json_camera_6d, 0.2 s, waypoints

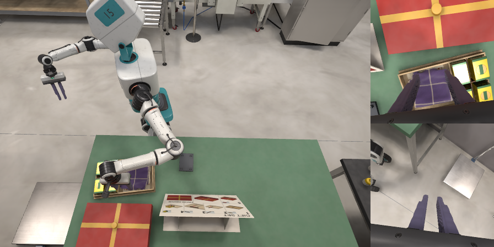R -841 -178 1347, 3 80 60, -90 28 -33, 22. L -324 332 1030, -1 54 84, -100 0 -1, 61. Base. Camera 2017, 2 -53 -84
{"right": {"position": [-0.841, -0.178, 1.347], "rotation": [0.428, 0.533, -0.730, -0.903, 0.279, -0.326], "gripper": 0.022}, "left": {"position": [-0.324, 0.332, 1.030], "rotation": [0.003, 0.843, -0.537, -1.000, -0.004, -0.012], "gripper": 0.061}, "base": [0.000, 0.000, 0.000]}

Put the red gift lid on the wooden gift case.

{"right": {"position": [-0.841, -0.178, 1.347], "rotation": [0.428, 0.533, -0.730, -0.903, 0.279, -0.326], "gripper": 0.022}, "left": {"position": [-0.328, 0.352, 1.019], "rotation": [0.003, 0.844, -0.537, -1.000, -0.004, -0.012], "gripper": 0.061}, "base": [0.000, 0.000, 0.000]}
